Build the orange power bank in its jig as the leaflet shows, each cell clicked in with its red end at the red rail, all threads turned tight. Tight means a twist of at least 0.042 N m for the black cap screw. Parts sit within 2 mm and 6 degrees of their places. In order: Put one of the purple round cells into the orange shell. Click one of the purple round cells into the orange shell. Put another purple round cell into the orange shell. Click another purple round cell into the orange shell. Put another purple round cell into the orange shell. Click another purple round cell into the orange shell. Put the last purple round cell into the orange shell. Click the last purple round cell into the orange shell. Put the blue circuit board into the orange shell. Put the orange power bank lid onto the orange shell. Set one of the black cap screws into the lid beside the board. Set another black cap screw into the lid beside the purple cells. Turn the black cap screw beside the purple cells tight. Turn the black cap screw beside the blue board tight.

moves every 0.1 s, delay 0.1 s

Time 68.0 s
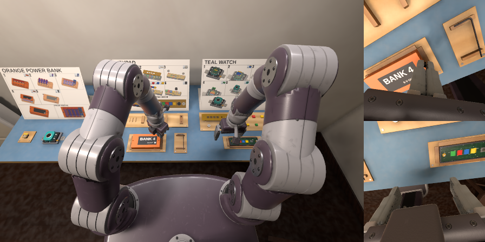C558 R550669332500600500600500507094e547549302 L469686342501600501581500441006e462565314

hold
hold
hold
hold
L500503500
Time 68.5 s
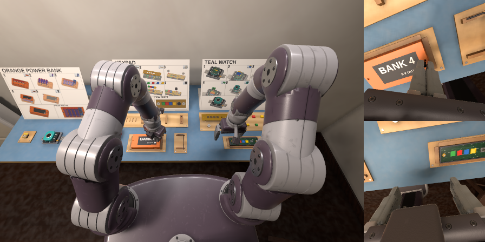C558 R550669332500600500600500507094e547549302 L466687338500600500587500450006e461566314

L500507500
L500507499
L500505499
hold
hold
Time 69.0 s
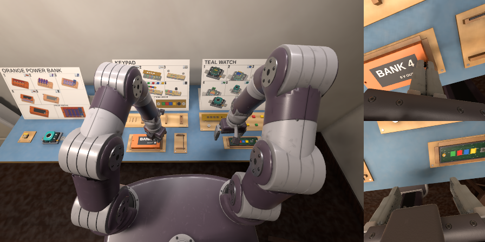C558 R550669332500600500600500507094e547549302 L466690339500600500587500450006e461568315

hold
L499500499
L499498499
hold
L500498500
L500500500
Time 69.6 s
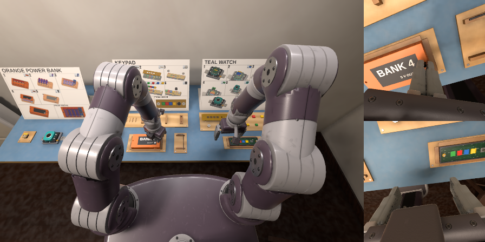C558 R550669332500600500600500507094e547549302 L466690339500600500587500450006e461567315

L500502499
L500502499
hold
hold
L500500499
L500498499
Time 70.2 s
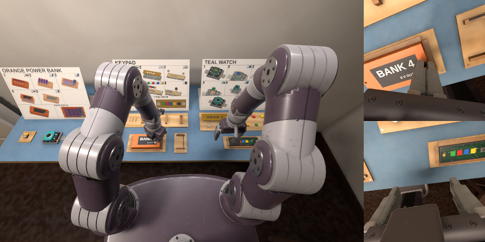C558 R550669332500600500600500507094e547549302 L466690339500600500587500450006e461568315

L500498498
hold
L499500498
L499502498
hold
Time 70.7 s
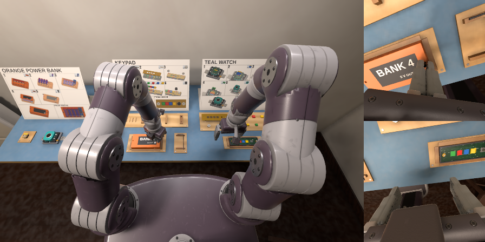C558 R550669332500600500600500507094e547549302 L466690338500600500586500450006e461568315

hold
hold
L500501499
L500503499
L500503500
L500502500
